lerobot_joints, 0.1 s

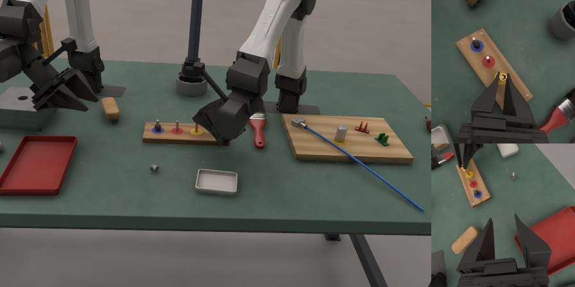R joints -11 1 123 56 45 90, 343 -200 116, 13 69 -71, 98 -18 0, 45. L joints 25 22 109 60 50 72, 267 49 60, -41 -51 -75, -78 62 0, 15. Camera 1151 122 576, -83 -2 -56, -7 99 7
{"right_j1.pos": -10.8, "right_j2.pos": 1.1, "right_j3.pos": 123.3, "right_j4.pos": 55.9, "right_j5.pos": 45.3, "right_j6.pos": 89.8, "right_grip.pos": 60, "left_j1.pos": 24.9, "left_j2.pos": 22.2, "left_j3.pos": 109.4, "left_j4.pos": 60.1, "left_j5.pos": 50.3, "left_j6.pos": 72.1, "left_grip.pos": 20}

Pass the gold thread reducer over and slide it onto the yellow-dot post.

{"right_j1.pos": -10.8, "right_j2.pos": 1.1, "right_j3.pos": 123.3, "right_j4.pos": 55.9, "right_j5.pos": 45.3, "right_j6.pos": 89.8, "right_grip.pos": 60, "left_j1.pos": 24.8, "left_j2.pos": 22.5, "left_j3.pos": 109.5, "left_j4.pos": 60.0, "left_j5.pos": 49.7, "left_j6.pos": 72.0, "left_grip.pos": 6}
